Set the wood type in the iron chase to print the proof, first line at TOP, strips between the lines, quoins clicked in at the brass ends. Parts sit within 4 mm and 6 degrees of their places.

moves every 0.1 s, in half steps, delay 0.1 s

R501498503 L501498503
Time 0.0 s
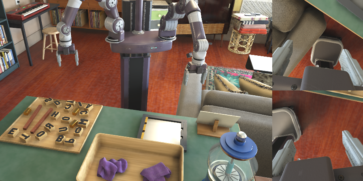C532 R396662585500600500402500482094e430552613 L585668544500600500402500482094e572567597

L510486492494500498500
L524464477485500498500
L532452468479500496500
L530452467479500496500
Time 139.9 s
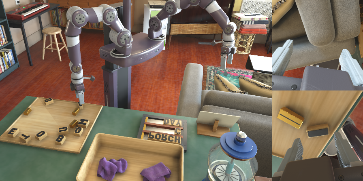C532 R417705548501600500455500590064e425579552 L643658584512599490435501424094e588563622

hold
hold
R499500502
R499506502500502500496
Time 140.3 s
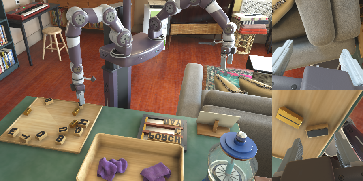C532 R417705548500600500455500590064e425579552 L643658584512599490435501424094e588563622

R499520502500504500500
R501530503
R501528503
R501518503
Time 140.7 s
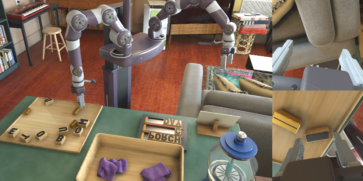C532 R417710548500600500457500590060e424583552 L643658584512599490435501424094e588563622

R501510503
R499504502500500500480
hold
hold
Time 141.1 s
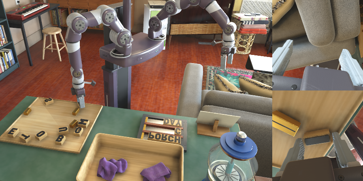C532 R417712548500600500457500590049e424586552 L643658584512599490435501424094e588563622

hold
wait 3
R501484503
R501462503
R505450492500494500500
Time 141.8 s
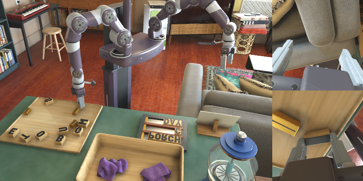C532 R417711548500600500457500590049e424585552 L643658584512599490435501424094e588563622

R517452477500482500500
R537460453501464498500e541460462
R559466426501446498500e567470448
R576472411504434498500
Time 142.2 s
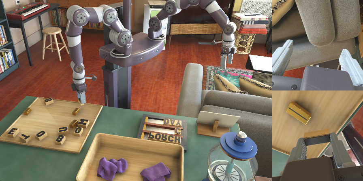C532 R421701543500600500445500584049e428575548 L643658584512599490435501424094e588563622

R589478405504430498500
R600484407502428497500
R607490414500430496500
R611492419499432494500
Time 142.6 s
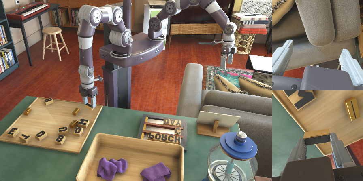C532 R438697523500600504412498548049e446571534 L643658584512599491435501424094e588563622

R615494424499434494500
R620496432502434494500
R622496435502436494500
R626496443500436493500
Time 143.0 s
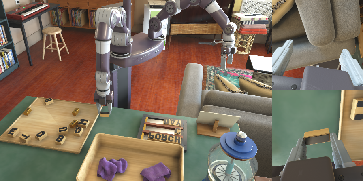C532 R462695507500600505400500501049e466572525 L643658584512599491435501424094e588563622

R628498449500438493500
R629500457500440493500
R634500465501440491500
R637502471501440491500
